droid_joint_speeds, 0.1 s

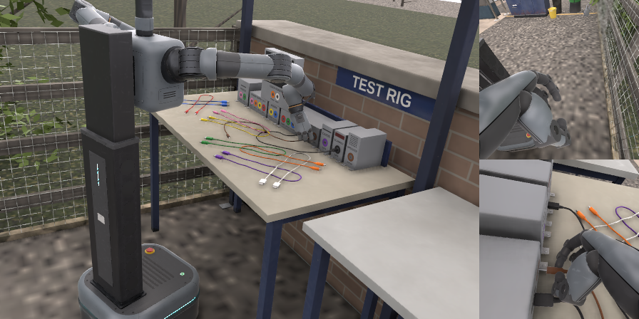R joints 75 63 -95 70 -103 76 -16, 615 -386 873, 44 0 -90, -59 -75 -29, 0, tips 16 34 108, 25 54 109, 6 45 63, -14 43 56. L joints 55 111 -75 120 -84 102 44, 279 439 989, 5 47 -88, 97 19 15, 19, tips 17 -22 108, 26 -70 109, 6 -44 75, -13 -40 67. Torso joints 676. Base. Camera -948 -1326 1568, 70 59 -41, 67 -74 7

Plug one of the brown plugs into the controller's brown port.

[0.02, 0.02, 0.01, 0.01, 0.01, 0.02, -0.01, 1.00, 0.000, 0.000, 0.000, 0.000, 0.000, 0.000, 0.000, 0.000, 0.000, 0.000, 0.000, 0.000, 0.00, 0.00, 0.00, 0.00, 0.00, 0.00, 0.01, 0.81, 0.000, 0.000, 0.000, 0.000, 0.000, 0.000, 0.000, 0.000, 0.000, 0.000, 0.000, 0.000, 0.000, 0.000, 0.000, 0.00]
